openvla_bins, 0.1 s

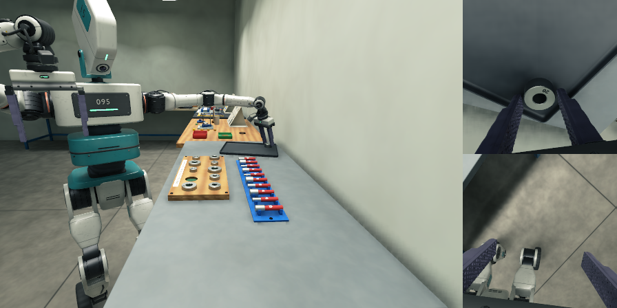R -486 -55 643, -2 96 29, -81 15 -56, 128. L 227 -69 1421, 26 85 46, -58 -24 78, 52. Base. Camera 367, 2 -96 -29

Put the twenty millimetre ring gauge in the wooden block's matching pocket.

128 128 128 128 128 128 255 128 128 128 128 128 128 72 128 128 128
